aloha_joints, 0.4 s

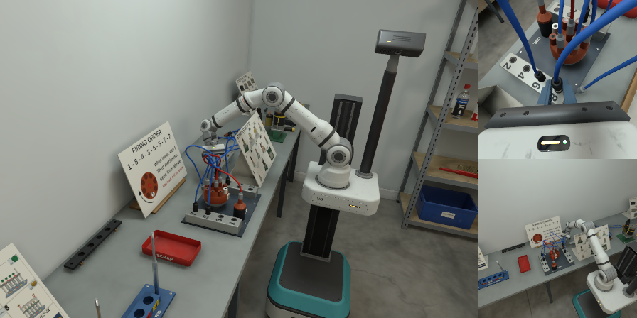R joints 88 50 80 -146 -80 40, 203 -547 917, 53 41 -74, 60 -80 -1, 20. Torso joints 490. Base. Camera 1565 -61 1716, -86 -24 -45, -30 95 6
[1.534, 0.869, 1.394, -2.551, -1.397, 0.702, 0.18, 0.490, 0.000, 0.000, 0.000]

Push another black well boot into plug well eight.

[1.532, 0.883, 1.394, -2.546, -1.389, 0.696, 0.00, 0.490, 0.000, 0.000, 0.000]
